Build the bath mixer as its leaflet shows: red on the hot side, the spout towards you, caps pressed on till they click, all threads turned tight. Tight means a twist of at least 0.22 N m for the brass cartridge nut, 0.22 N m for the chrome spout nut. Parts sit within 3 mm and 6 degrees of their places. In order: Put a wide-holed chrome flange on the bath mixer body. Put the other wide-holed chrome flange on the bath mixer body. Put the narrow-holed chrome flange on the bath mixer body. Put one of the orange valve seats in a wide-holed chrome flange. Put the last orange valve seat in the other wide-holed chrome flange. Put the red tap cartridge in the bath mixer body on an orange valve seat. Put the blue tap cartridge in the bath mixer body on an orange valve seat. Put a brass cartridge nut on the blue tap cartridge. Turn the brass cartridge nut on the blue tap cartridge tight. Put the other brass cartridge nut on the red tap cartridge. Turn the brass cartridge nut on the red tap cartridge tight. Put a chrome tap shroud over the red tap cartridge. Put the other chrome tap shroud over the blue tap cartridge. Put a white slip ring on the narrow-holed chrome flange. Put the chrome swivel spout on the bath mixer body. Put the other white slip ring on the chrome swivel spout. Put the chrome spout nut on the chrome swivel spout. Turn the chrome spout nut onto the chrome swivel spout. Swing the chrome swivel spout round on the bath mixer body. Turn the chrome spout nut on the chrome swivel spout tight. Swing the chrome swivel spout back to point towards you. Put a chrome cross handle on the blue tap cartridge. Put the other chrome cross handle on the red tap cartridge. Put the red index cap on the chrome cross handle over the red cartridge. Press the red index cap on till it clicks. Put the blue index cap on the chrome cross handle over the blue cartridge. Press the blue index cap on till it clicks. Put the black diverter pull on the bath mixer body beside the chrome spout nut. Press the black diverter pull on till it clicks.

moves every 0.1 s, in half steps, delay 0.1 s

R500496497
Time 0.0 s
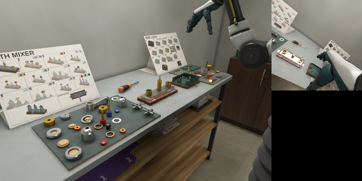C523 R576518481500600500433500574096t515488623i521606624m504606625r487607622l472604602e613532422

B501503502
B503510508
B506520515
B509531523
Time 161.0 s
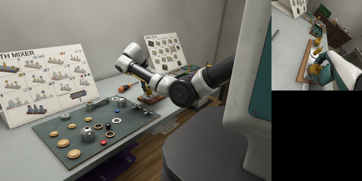C523 R518588468500600501586499551033t514523624i524570625m506570625r490542556l478542551e543557391

Rt502512498i499495499m500495498r500501500
R501496499497492500500t500503500i500499500m500499500r500501500
R501496499497454500500t500499500i500502500m500502500r500499500
R500496497500412500500t500497500i500504500m500504500r500499500
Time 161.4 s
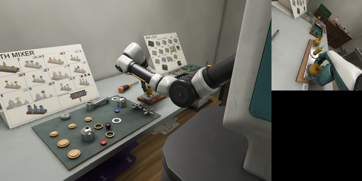C523 R519588468500600500585500553034t514522624i524571625m506570625r490543556l478542551e544557391

R501498496500390500500
R501498496500386500500i500501500
R500496497500386500500m500501500r500499502l500499501
R499496499500388500500l500499503
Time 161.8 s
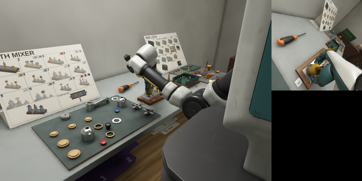C523 R519588468500600500529500596040t514519624i524574625m506574625r490542556l478542551e556569384

R499498499500388500500i500501500r500499506l500499503
R500498497500390500500t501500500r500500504l501498503
R500496497499390501500r500500503l501499505
R499496496499390501500r500500502
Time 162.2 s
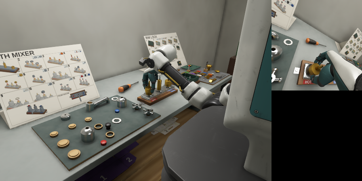C523 R519588468501600500451500587040t514519624i524574625m506574625r490540561l478540554e575572389

R499496496499392501500r500500502l500500504
R500496497497394503500r500500502l500500502
R501496499496392501500r500500502
R500496497497392500500t500501500i500499500m500499500r500500503
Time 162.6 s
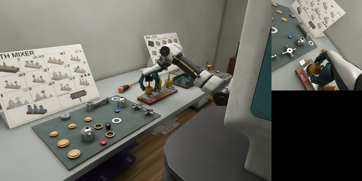C523 R519588468501600501403501526041t515519624i524575625m506574625r490540563l478539559e587564403

R497494497499420501500t500505500i500496500m500495500
R497494497499462501500
R501496496499518501500t500505500i500496500
R503496497500570500500t500505499i500499500m500499499r500500499
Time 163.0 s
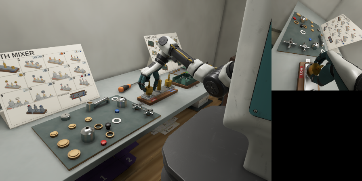C523 R518588468500600500404500471036t515521625i524572625m506571625r490540566l478539559e580555411

R503496497500600500500t501512497i499497499m500497498r500500497l501500498
R500496497500608500500t503517496i499493498m500493497
R499496496500610500500t502515496m500492497r500500497l501500497
R497496497503608500500t502515496i499490498m500490497r500500497
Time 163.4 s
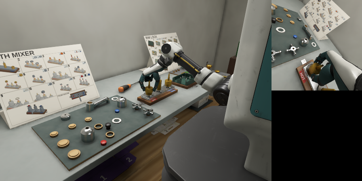C523 R519588468500600499405501532033t515524624i524572625m506572625r490540564l479539558e587564402

R499496499503610500500l501500498
R499494499501610499500r500500497l500500498
R499494499499610499500t503517496i499492498m499492498l500500498
R499496499500610497500
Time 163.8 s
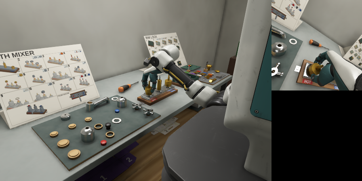C523 R519588468499600500456500590033t515523624i524571625m506570625r490540561l479540555e574572389

R500496497501614499500i499493499m500493498r500501497l500501498
R499494499501614499500
R499494499500614497500
R499494499499614499500r500501498l500501498
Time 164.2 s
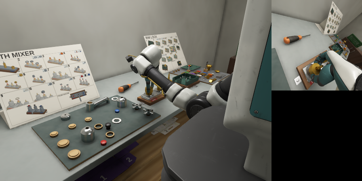C523 R519588468499600500535500594033t515522624i524570625m506570625r490541558l479540553e556568384

R499494499499600499500t502512498i499495499m500496499r500501499l500501499
R500494500500558497500t501503500i500499500m500499500r500500501l500500501
R501494499500506497500t501498500i500502500m500501500r500499501l500499501
R500496497499448499500t502497500i500504500m500503500
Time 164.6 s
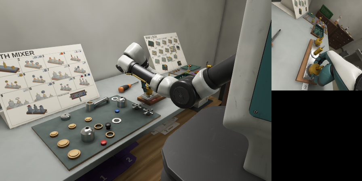C523 R519588468500600501585500552034t513522624i524570625m506570625r490542557l478541552e544557391

R500498497497406500500i500503500
R501498496499388501500
R501496496500386500500
R500496497500386500500m500501500r500500503l501499502
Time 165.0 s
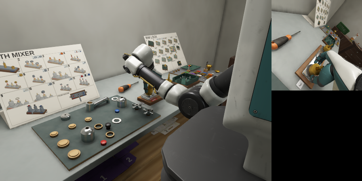C523 R519588468500600499545501589040t515519624i524574625m506573625r490541558l478540552e553567385

R499496499500388500500i500501500r500500504l501498503
R499496499501388501500m500501500l501499505
R500496497501390501500r499501504
R500496497499392501500r499501503l500500503
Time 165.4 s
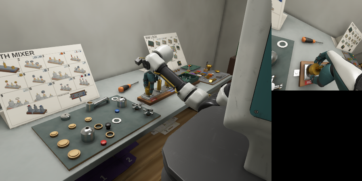C523 R519588468501600500465500594040t515519624i524574625m506574625r491540561l479539555e572572387

R500496497497392500500r500500502
R500496497499392501500r500500502l500500502
R500496497499392501500
R500494497499392501500r500500502
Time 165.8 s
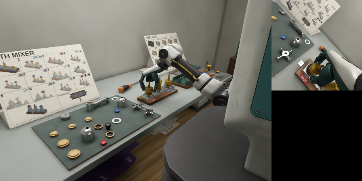C523 R519588468501600501409501541041t515519624i524575625m506574625r490541564l479539559e586566400

R499494499497396500500t500504500i500497500m500497500r500499501
R499494499499428501500t500505500i500495500m500495500
R500494497499472501500
R503496497500530500500t500502500i499500500m500500499
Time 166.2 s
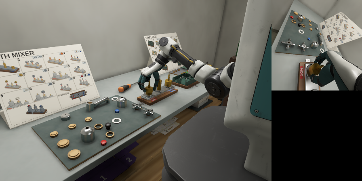C523 R518588468500600500404500473036t516521624i524572625m506572625r490540566l479539560e580556411

R503496497500578500500t500508498i499497499m500498498r500500498l500500498
R503496497500602500500t501515497i499494499m500494498r500500497l501500497
R500496497500608500500t502516496i499492498m500492498
R497496497500608500500i499490498m499491498r500500497l501501497
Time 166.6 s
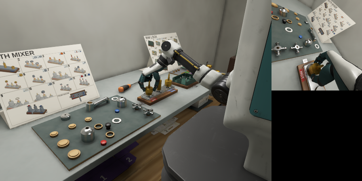C523 R519588468500600500401500516034t514523624i524572625m506572625r490540564l479539558e587562405

R497496497500610500500t503515497m499490498r500500497
R499496499501610499500m499491498l501501498
R500496497501610499500t503517496m500492498r500500497l500500498
R499496496501608499500
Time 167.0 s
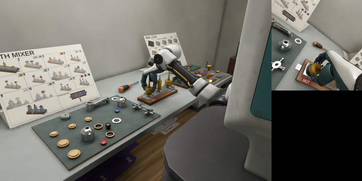C523 R519588468500600499443500582033t515522624i524571625m506570625r490540561l479540555e578571391

R500496497501612499500m500493498r500501497l500500498
R499496499500614497500
R497496497500614497500
R499496499500614497500r500501498l500501499
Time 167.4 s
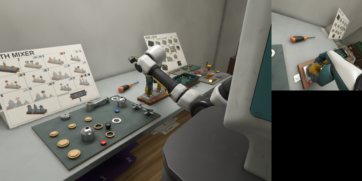C523 R519588468499600500509500600033t515522624i524571625m506570625r490541558l479540553e559570384

R499496499500616497500
R499494499500596497500
R499494499500550497500r499501499l500501499
R501494499500516500500
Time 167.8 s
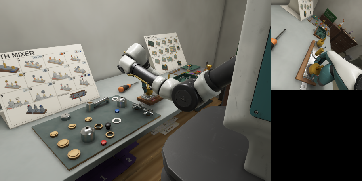C523 R519588468500600500583500556033t514522624i524570625m506570625r490542556l478541552e544558391

R501494499500502500500
hold
Rt503510498i499496499m500496499
Rt500501500i500499500m500499500
R499496499500478500500t500498500i500502500m500502500
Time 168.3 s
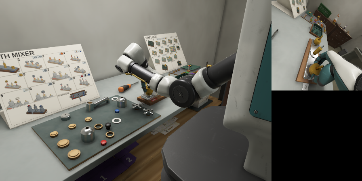C523 R519588468500600501586500551033t514522624i524570625m506570625r490542556l478542551e543557391

R499496499500434500500t500498500i500503500m500503500
R500498497499400499500
R501496496499388499500t500499500
R501496496500386500500
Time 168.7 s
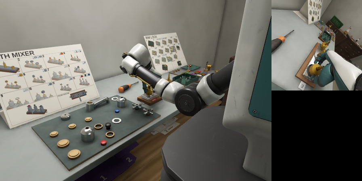C523 R518588468500600500559500581039t514519624i524573625m506573625r490542556l478542551e550564387

R500496497501386501500
R500496497500388500500m500501500r500498502l500499501
R500496497500390500500t501500500i500501500r500498506l501498505
R500498497499390501500m501501500r500499505l500499504
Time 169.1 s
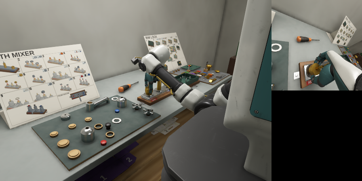C523 R519588468501600500480500598039t514519624i524573625m506573625r490542556l478541551e567572386

R500498497499392501500m501501500r500500504l500499503
R500496497499392501500l501498503
R500496497499392501500r500500502l501499503
R499496499499392501500r500500502
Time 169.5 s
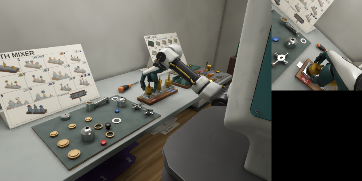C523 R519588468501600500416501555040t514519624i524574625m506574625r490540562l478539556e585568397

R500494500499392501500r500500502l501500502
R501494499499398501500t501505500i500496500m500495500r500500503l500500502
R500494497499436501500
R499494496499484501500i500496500
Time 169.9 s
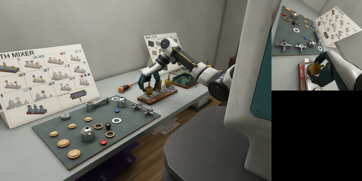C523 R519588468500600501402500481039t515520624i524574625m507574625r490540564l479539559e582557410

R501496496499542499500i500499500m500499500
R503496497499584499500t500511498i499497499m500497498r500500498l501501498
R503496497500604500500t502517496i499494498m500494497r500500497
R500496497501608501500i499493498m499492497l501501497
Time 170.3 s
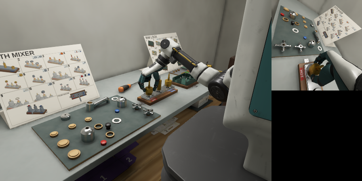C523 R519588468501600500400501501035t514522624i524572625m507572626r490540566l478539559e585560407

R497496497501608501500t502516496i499490498m499490497r500500497
R497496497500608500500r500500497l501500498
R499496499501610499500m500491498l500500498
R499496499501610499500i499492499r500500497l500500498
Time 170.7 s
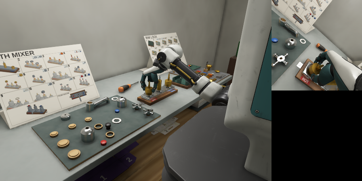C523 R519588468499600499430500571033t515523624i524571625m506571625r490541562l479540556e582570394

R499496499501610499500
R499496499500612497500r500501497l500501498
R499496499500614497500
R499496499499614499500
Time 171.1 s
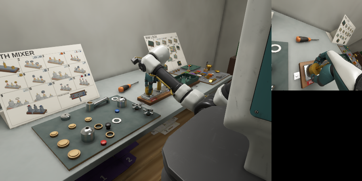C523 R519588468499600500503500600033t515523624i524571625m506570625r490541559l479540554e562571384

R499496499499612499500r500501498l500501498
R499496499500614497500m500493498
R500494497500584497500t501508499i499497499m500497499r500500499l500500499
R501494499499540499500t501500500i500501500m500501500r500499501l500499501
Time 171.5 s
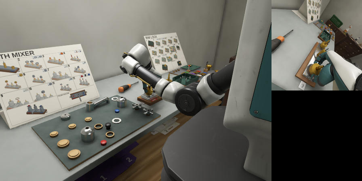C523 R518588468499600500575500566033t514522624i524570625m506570625r490542557l478542552e546561389

R501496499499482499500t501498500i500503500m500502500
R500496497500428500500t501497500i500503500m500503500r500500501
R501498496500396500500
R501496496500388500500
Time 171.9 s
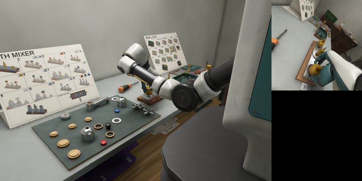C523 R518588468500600500571500570038t514520624i524573625m506573625r490541557l478541552e547562388

R500496497500386500500i500501500m500501500r500500501l501500501
R500496497500386500500t501500500r500500503l500500503
R500498497500388500500r500500504l500500503
R499496499500390500500l500500503
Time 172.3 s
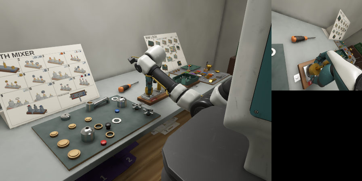C523 R519588468500600500496500600041t514519624i524574625m506574625r490541559l478541554e564571385

R499496499500390500500r500500502
R500496497499392501500r500500502l500500502
R500498497499392501500r500500502
R500496497499392501500r500500502
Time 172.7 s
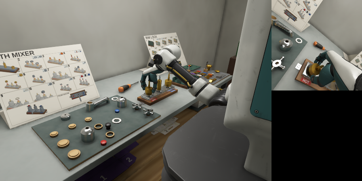C523 R519588468501600501426500567041t515519624i524574625m506574625r490541562l478540557e582570395

R500496497497392500500r500500502l501500501
R501494499497392500500
R500494497499406501500t500505500i500495500m500495500r500499502l501499502
R500494497499446501500
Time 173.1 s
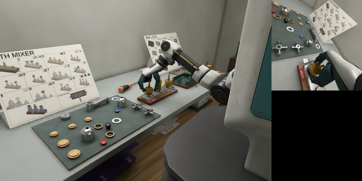C523 R519589468501600501400501494041t515519624i524574625m506574625r490541565l478540558e584559408

R500496497499496501500t500505500
R503496497500552500500i499499499m500499499
R503496497500590500500t501510498i499496499m500496498r500500498l500500498
R501496496500606500500t502516496i499493498m500493497r500500497
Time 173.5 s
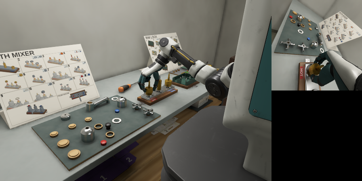C523 R519588468500600500401500486035t514521625i524572625m506571626r490540566l479539560e583558409

R500496497500608500500i499491498m500491497l501500497
R497496497500610500500t502515496i499490498m500490497r500500497
R497496497501608499500r500500497l501501498
R499496499501610499500r500500497l500500498
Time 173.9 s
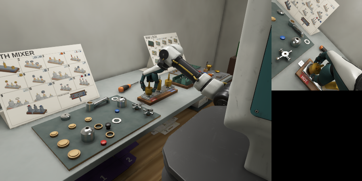C523 R519589468500600499420500559033t515523624i524571625m506571625r490540563l479539557e585568397

R499496499501610499500r500500497l500500498
R500496497501610499500
R500494497501612499500t502517496r500501497l500501498
R499494499500614497500
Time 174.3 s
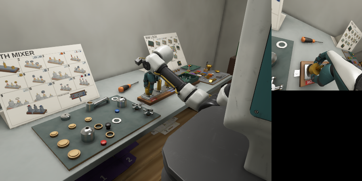C523 R519589468499600499486500599033t515522624i524570625m506570625r491540560l479540554e567572385

R499494499500614497500
R499494499500614497500t503517496i498493499m499493498r499501498l500501498
R499494499500612497500
R500494497501578499500
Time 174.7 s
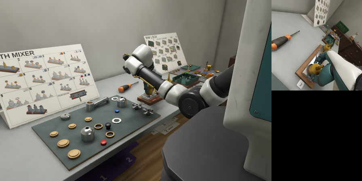C523 R519589468499600500564501577033t514522624i524570625m506570625r490541557l479541552e549564387

R501494499501534499500r500502499
hold
hold
Rt503515497i499493499m501494498
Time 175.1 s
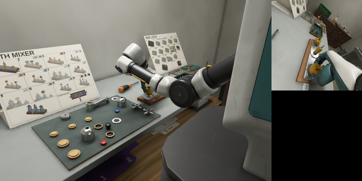C523 R519589468500600501586499550033t515522624i523570625m505570625r490543556l478542551e543557391

R501496499497490500500t501506499i500497499m500497499
R501496499497454500500t500499500i500501500m500501500r500499500
R499496499500416500500t499497500i500503500m499503500
R500496497500396500500i500503500m500503500
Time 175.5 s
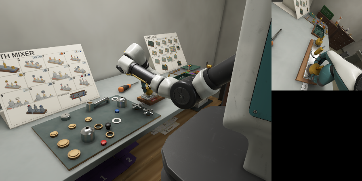C523 R519589468500600500579500561034t515521624i524571625m505570625r490543556l478542551e545559390

R501496496500392500500
R500496497500392500500
R500498497500392500500
R500498497500392500500i500501500m500501500r500499504l501498502
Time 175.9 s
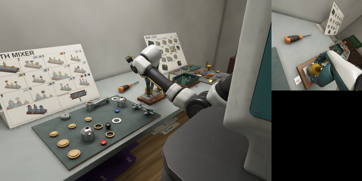C523 R519588468500600500514500599039t514519624i524574625m505573625r490542556l478542551e560570384

R500496497501392501500r500499503l501497503
R500496497499392501500t501500500m501501500r500499507l500498505
R500498497499392501500
R500498497499394501500l500500503
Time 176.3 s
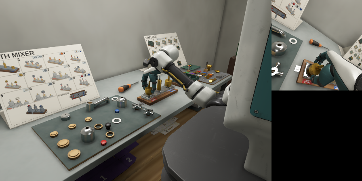C523 R519588468501600500439500580040t514519624i524574625m506574625r490541560l479539554e579571391

R500496497499392501500r500500502
R500496497497392500500r500500502l501500502
R500496497497402500500t500505500i500495500m500495500r500500503l501500503
R499494499499436501500
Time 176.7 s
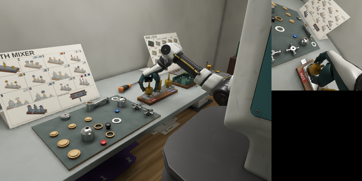C523 R519589468501600501401501514040t515519624i524574625m506574625r490540564l479539557e586562405

R500494497499484501500l500500501
R503496497500540500500i500499500m500499500
R503496497500584500500t500511498i500497499m500497499r500500497l500501498
R501496496500604500500t502517496i499493498m500493497l501500497
